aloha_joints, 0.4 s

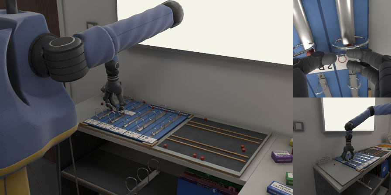R joints 101 12 -119 107 -61 0 105, 671 58 819, 6 1 -100, 21 98 2, 18, tips 0 -22 158, 15 16 158, -15 20 160. Torso joints 684. Base. Camera -735 -1113 1599, 77 52 -36, 56 -83 -1
[1.766, 0.207, -2.078, 1.865, -1.070, -0.007, 1.837, 0.12, 0.000, -0.022, 0.158, 0.015, 0.016, 0.158, -0.015, 0.020, 0.160, 0.684, 0.000, 0.000, 0.000]

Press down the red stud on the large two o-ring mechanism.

[1.837, 0.224, -2.064, 1.922, -1.094, 0.033, 1.775, 0.19, 0.000, -0.024, 0.158, 0.015, 0.034, 0.168, -0.015, 0.021, 0.160, 0.683, 0.000, 0.000, 0.000]
